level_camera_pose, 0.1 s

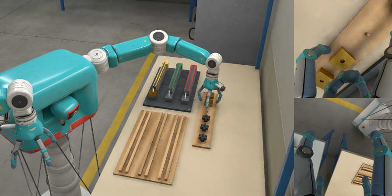R -353 727 769, 0 100 0, 64 1 77, 126, tips 0 -73 123, 72 0 123, 0 72 123, -72 0 123. L 313 974 1410, -2 100 -7, -28 -8 -96, 72, tips 0 102 102, 40 0 124, 0 17 79, -40 0 123. Base. Camera 1871, 0 56 83, 100 0 0
R412682442500600500564501577126t500500500i500500500m500500500r500500500 L578743602498600493472492404072t500500500i500500500m500500500r500500500 B500500500

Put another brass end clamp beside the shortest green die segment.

L578745602
